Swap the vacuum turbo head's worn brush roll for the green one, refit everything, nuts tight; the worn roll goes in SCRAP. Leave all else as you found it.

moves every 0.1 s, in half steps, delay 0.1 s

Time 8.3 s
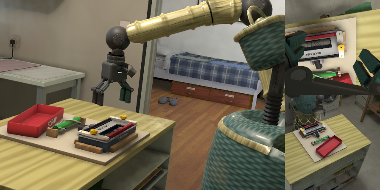C513 R485599634500600500426500433112e599504638

hold
R500500500500500500460
R494506499500514500460
R484516499500536500460
R476524497500560500467
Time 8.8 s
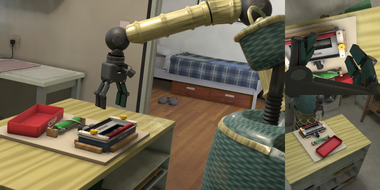C513 R484600634500600500421500439071e598504637

R473528494500578500500e458486436
R472528496500588500500e454488429
R472530498500590500500e451492424
R470530496502590500500e451496422
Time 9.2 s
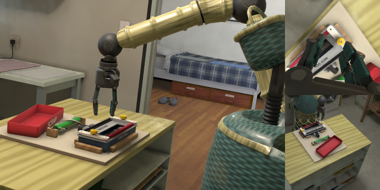C513 R479606634501600500400501494046e589502625

R472530496502590500500
R472528496500580502500
R472528496500564502500e463510474
R480522498500542500500e479512504
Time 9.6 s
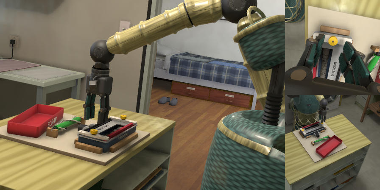C513 R472613633500600500416500554046e577502608

R492512500500518500500e492506507
hold
hold
R502504500
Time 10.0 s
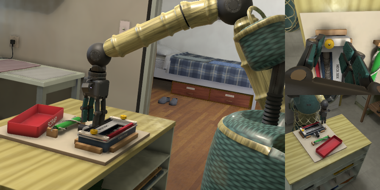C513 R471615633500600500424500565046e574503609

R506522501500500500500
R511540498
R509540496
R506530499
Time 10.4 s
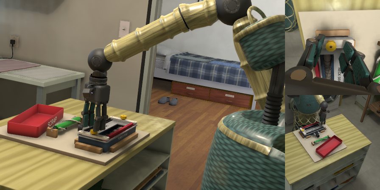C513 R472621633500600500424500565046e573504609

R504514499
R502504500
hold
R500500500500502500500
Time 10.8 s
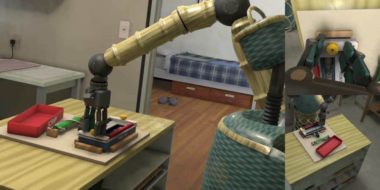C513 R473624632500600500424500565046e572505609

hold
hold
R500498500500500500460
R500498500500500500460
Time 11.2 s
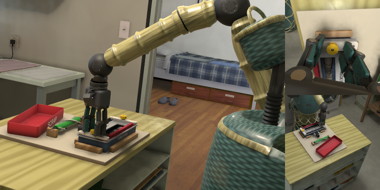C513 R473624632500600500424500565046e572505609

R500498500500500500460
R500500500500500500476
R500500500500494500500
R500500500500462500500e510504539
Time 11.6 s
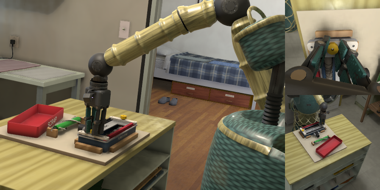C513 R473624632500600500424500565023e572505609

R500500500500426500500
R500500500500404500500e523516587
R500500500500394500500
R500502500498390500500
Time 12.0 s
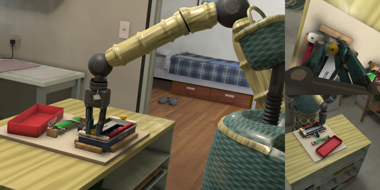C513 R473624632500600501401500513023e575506621

R500502500498390500500e519536596
R500502498498390500500
R502502498498390500500e514546589
R502502498498390500500
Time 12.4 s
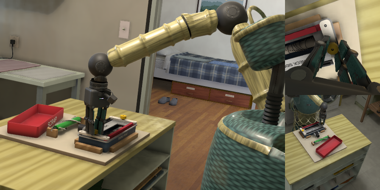C513 R473623632500600500424500435023e579513640

R500502500498390500500e508552579
R500502500500390500500
R500504500498392500500e504554568
R502504498498390500500
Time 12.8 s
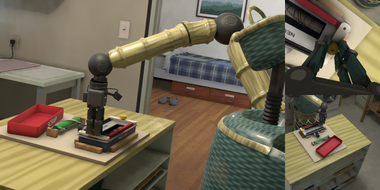C513 R473623632500600501498501400022e581524657

R500504500498390500500e502558560
R500504498498388500500
R500504500498388500500e499558551
R502504498498390500500
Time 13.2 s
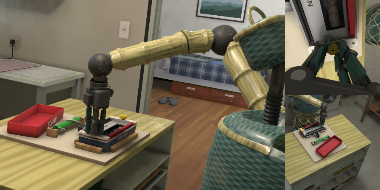C513 R472623632500600501572501431022e582535669

R502504498498390500500e497556542
R502504498498390500500
R500504500498390500500e495554536
R500504498498392500500
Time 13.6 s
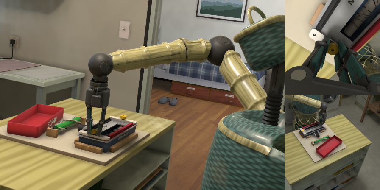C513 R473623633500600501600500508022e581546678

R500504498498392500500e492550527
R500506498498394500500
R500506498498394500500e493546523
R500506498498394500500
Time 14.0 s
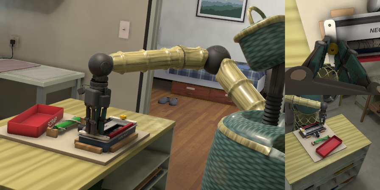C513 R473623633500600501571500571022e580556683

R500506498498394500500e492544519
R500506498498400500500
R500506498498406500500e493540515
R500506498498436500500
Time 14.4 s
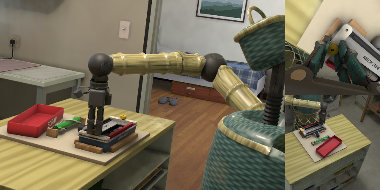C513 R473623633500600501492499600022e579565687

R500506498498472500500
hold
hold
R500506498498502500529
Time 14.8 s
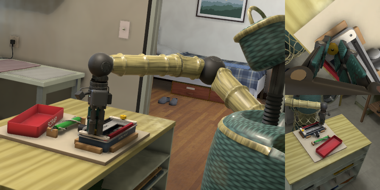C513 R472623633500600501471499596022e578568688

hold
hold
hold
hold
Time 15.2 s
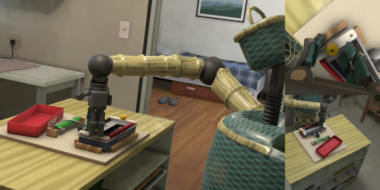C513 R473624633500600500472500596051e578569689

R500500498500524500500
R500500498500556498500e505482495
R500498498502580498500
R500500500502596500500e507466487
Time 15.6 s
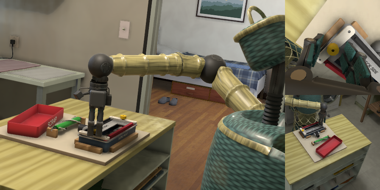C513 R473623632500600500499500600051e579566688

R500498500500604500500
R500498502500604500500e508462483
R500498500500604498500
R500500498500606498500e506460481
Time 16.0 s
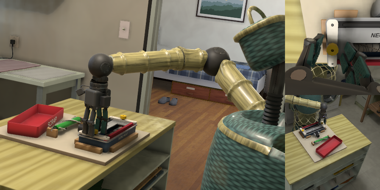C513 R473624633500600500570500572051e580558684

R500498500502606500500
R500498500502608500500e505456475
R498498500500610500500
R498500500500612500500e505454468
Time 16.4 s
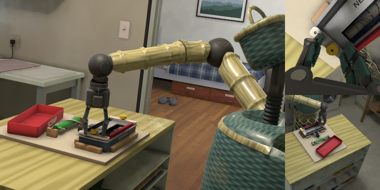C513 R473623632500600500600500499051e581549679

R500498500500610500500
R500498500500610500500e504450460
R500498500500610498500
R500498500500610498500e500448453
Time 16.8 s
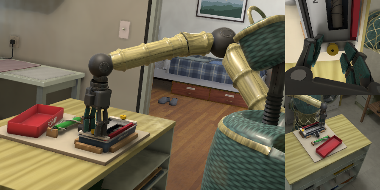C513 R473624632500600500573500432051e582538671

R500498498502610500500
R500498500500612500500e499448445
R500498500500610500500e498454442
R500498500500610500500
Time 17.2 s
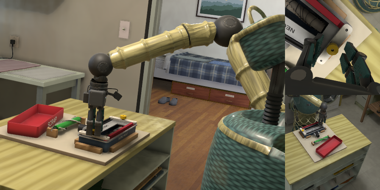C513 R473623632500600500498500400051e582526660

R500498498500610500500e492452431
R498496498500610500500
R500500502500610500500e488456422
R500500502500610498500
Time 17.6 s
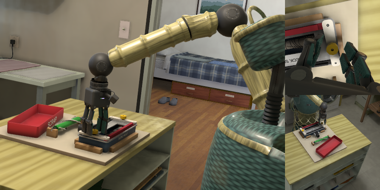C513 R473623632500600500418499443051e580516645

R500498498500610500500e483466415
R498498498500610500500
R500498500500610500500
R500498500500610500500e477478405
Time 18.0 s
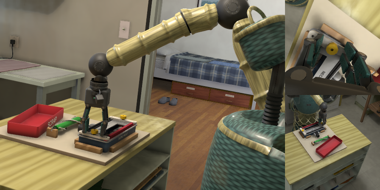C513 R473624632500600499401500512051e577508626

R498498500500610500500
R500500500500608500500e473490406
R500500500500602500500e480496430
R500500498500590500500e487500456
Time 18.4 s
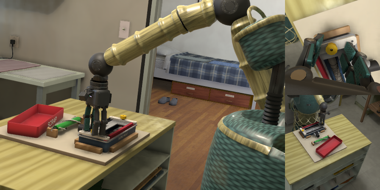C513 R473623632500600500450500587051e571504605

R500500500500566500500
R500500500500532500500
hold
hold
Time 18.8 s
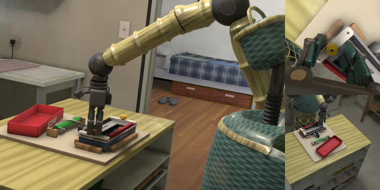C513 R473623632500600500488500599051e569504597

hold
R500498500500500500460
R500498500500500500460
R500500500500500500460
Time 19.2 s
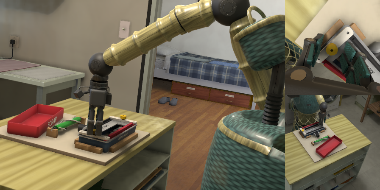C513 R473623633500600500488500599048e569504597

R500500500500500500461
hold
hold
R500500500502478500500e506500522
